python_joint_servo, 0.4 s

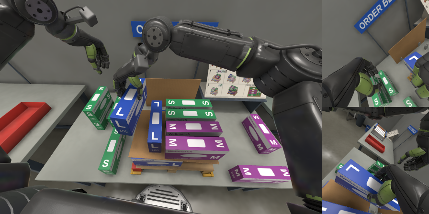R joints 107 5 -84 86 110 -61 -7, 386 172 391, 1 0 -100, 1 100 0, 46, tips 15 15 125, 21 76 125, 4 77 125, -12 77 122, -27 88 110. L joints 108 64 -73 108 82 -93 42, 472 305 447, 0 0 -100, -100 1 0, 30, tips 15 -24 124, 21 -69 125, 4 -69 126, -13 -70 122, -27 -72 109. Torso joints 407. Base. Camera 103 21 655, 67 9 -73, 14 -99 1
right.servo_j([1.862, 0.089, -1.458, 1.510, 1.918, -1.068, -0.117])
right.gripper.move(0.046)
right.move_thumb(0.015, 0.015, 0.125)
right.move_index(0.021, 0.076, 0.125)
right.move_middle(0.004, 0.077, 0.125)
right.move_ring(-0.012, 0.077, 0.122)
right.move_little(-0.027, 0.088, 0.110)
left.servo_j([1.885, 1.111, -1.269, 1.879, 1.434, -1.619, 0.734])
left.gripper.move(0.030)
left.move_thumb(0.015, -0.024, 0.124)
left.move_index(0.021, -0.069, 0.125)
left.move_middle(0.004, -0.069, 0.126)
left.move_ring(-0.013, -0.070, 0.122)
left.move_little(-0.027, -0.072, 0.109)
torso.move(0.407)
base.move(0.000, 0.000, 0.000)

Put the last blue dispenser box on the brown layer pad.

right.servo_j([1.864, 0.063, -1.461, 1.482, 1.918, -1.073, -0.119])
right.gripper.move(0.031)
right.move_thumb(0.016, 0.050, 0.114)
right.move_index(0.021, 0.056, 0.121)
right.move_middle(0.004, 0.066, 0.123)
right.move_ring(-0.012, 0.072, 0.121)
right.move_little(-0.027, 0.089, 0.110)
left.servo_j([1.878, 1.129, -1.268, 1.872, 1.438, -1.609, 0.713])
left.move_index(0.022, -0.069, 0.125)
left.move_middle(0.004, -0.069, 0.125)
base.move(0.007, -0.051, 0.111)
